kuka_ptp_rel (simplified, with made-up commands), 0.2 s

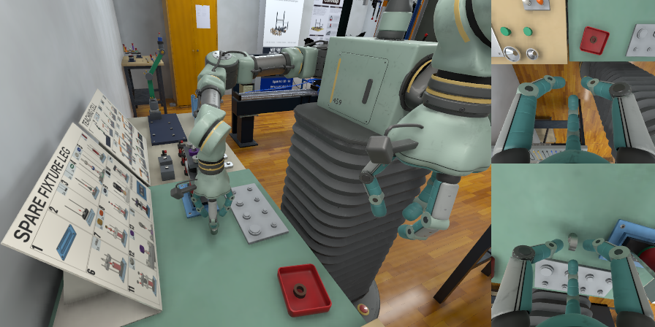R joints 89 4 -108 77 -112 85 -25, 514 34 62, 0 0 -100, -27 -96 1, 36, tips 0 -26 147, 22 13 147, -22 13 146. L joints 131 73 -112 127 -111 120 -48, 339 356 290, -1 0 -100, 49 -87 0, 29, tips 0 23 146, 20 -11 146, -20 -11 146. Torso joints 360. Base. Camera 630 490 505, -35 -79 -51, -92 38 4

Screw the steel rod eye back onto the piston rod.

R: PTP_REL {A1 -1.97, A2 -0.49, A3 -0.69, A4 -1.39, A5 -0.79, A6 -1.49, A7 0.23}
R: GRIP(35.9)
L: GRIP(29.2)
